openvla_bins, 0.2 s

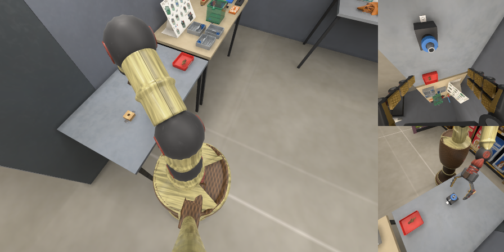R -268 -347 975, 8 -25 97, -87 -49 -6, 132. Camera 935, 0 -46 -89

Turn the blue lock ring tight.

done
